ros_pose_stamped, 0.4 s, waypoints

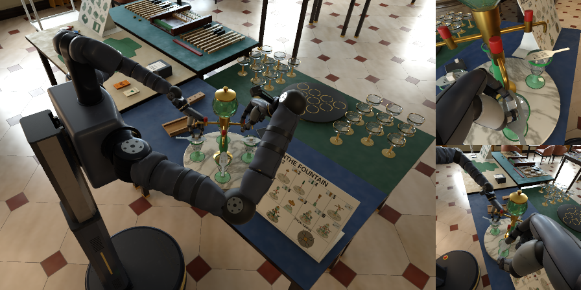R 432 -280 521, -42 27 -87, 54 84 0, 14, tips 15 26 124, 15 68 125, 6 43 74, -9 41 66, -22 39 59. L 475 88 170, -28 -42 -86, -81 58 -2, 6, tips 15 -32 124, 16 -60 126, 7 -45 62, -11 -43 56, -22 -42 51. Base. Camera -99 -868 1193, 42 58 -70, 82 -58 2
right_pose: {position: {x: 0.4317, y: -0.2804, z: 0.5212}, orientation: {x: -0.271, y: -0.927, z: -0.073, w: 0.248}}
right_gripper: {position: 0.0139}
right_thumb: {thumb_x: 0.0151, thumb_y: 0.0265, thumb_z: 0.1243}
right_index: {index_x: 0.0148, index_y: 0.0678, index_z: 0.1252}
right_middle: {middle_x: 0.0063, middle_y: 0.0430, middle_z: 0.0737}
right_ring: {ring_x: -0.0095, ring_y: 0.0405, ring_z: 0.0660}
right_little: {little_x: -0.0216, little_y: 0.0393, little_z: 0.0593}
left_pose: {position: {x: 0.4748, y: 0.0876, z: 0.1703}, orientation: {x: 0.439, y: -0.859, z: 0.127, w: 0.230}}
left_gripper: {position: 0.0055}
left_thumb: {thumb_x: 0.0149, thumb_y: -0.0318, thumb_z: 0.1241}
left_index: {index_x: 0.0155, index_y: -0.0598, index_z: 0.1258}
left_middle: {middle_x: 0.0067, middle_y: -0.0447, middle_z: 0.0624}
left_ring: {ring_x: -0.0106, ring_y: -0.0426, ring_z: 0.0557}
left_little: {little_x: -0.0220, little_y: -0.0420, little_z: 0.0505}
base: {forward: 0.0000, left: 0.0000, turn_left: 0.000}

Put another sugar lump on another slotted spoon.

right_pose: {position: {x: 0.4316, y: -0.2805, z: 0.5212}, orientation: {x: -0.271, y: -0.927, z: -0.073, w: 0.248}}
right_gripper: {position: 0.0136}
right_thumb: {thumb_x: 0.0150, thumb_y: 0.0266, thumb_z: 0.1243}
right_index: {index_x: 0.0145, index_y: 0.0680, index_z: 0.1250}
right_middle: {middle_x: 0.0062, middle_y: 0.0432, middle_z: 0.0740}
right_ring: {ring_x: -0.0095, ring_y: 0.0406, ring_z: 0.0654}
right_little: {little_x: -0.0214, little_y: 0.0392, little_z: 0.0587}
left_pose: {position: {x: 0.4752, y: 0.0887, z: 0.1712}, orientation: {x: 0.441, y: -0.858, z: 0.130, w: 0.229}}
left_gripper: {position: 0.0141}
left_thumb: {thumb_x: 0.0149, thumb_y: -0.0253, thumb_z: 0.1242}
left_index: {index_x: 0.0143, index_y: -0.0673, index_z: 0.1258}
left_middle: {middle_x: 0.0067, middle_y: -0.0437, middle_z: 0.0674}
left_ring: {ring_x: -0.0106, ring_y: -0.0416, ring_z: 0.0597}
left_little: {little_x: -0.0221, little_y: -0.0400, little_z: 0.0545}
base: {forward: 0.0001, left: 0.0000, turn_left: -0.001}
